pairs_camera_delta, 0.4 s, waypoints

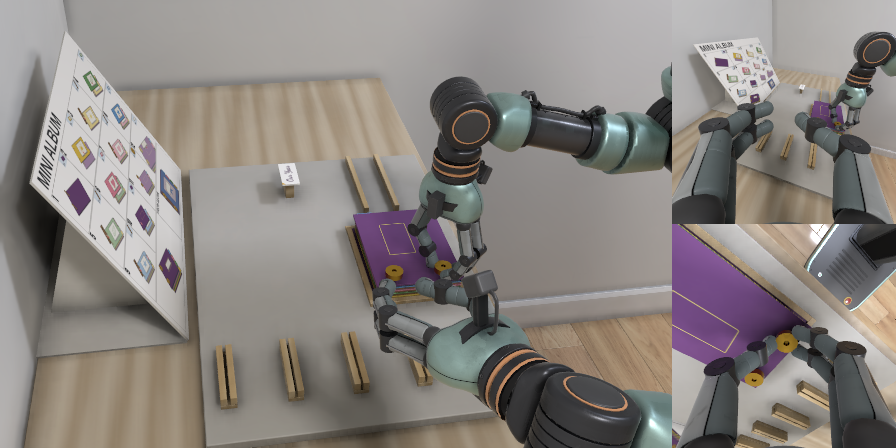R 147 54 1114, -3 81 59, 77 40 -50, 14, tips 0 -15 145, 12 17 146, -12 15 146. L 71 68 776, -46 -36 81, 89 -25 39, 23, tips 0 21 145, 12 -20 146, -12 -19 146. Base. Camera 1554, 3 -81 -59

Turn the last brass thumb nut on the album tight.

R: position x=+1 y=+0 z=+1 rotation rx=-1.5 ry=+42.8 rz=+31.2 grip=-13 thumb thumb_x=+0 thumb_y=+22 thumb_z=-11 index index_x=+0 index_y=-18 index_z=-7 middle middle_x=+0 middle_y=-18 middle_z=-8 | L: position x=+0 y=+0 z=+0 grip=+1 thumb thumb_x=+0 thumb_y=+0 thumb_z=+0 index index_x=+0 index_y=+0 index_z=+0 middle middle_x=+0 middle_y=+0 middle_z=+0 | base forward=+0 left=+0 turn_left=+0.0
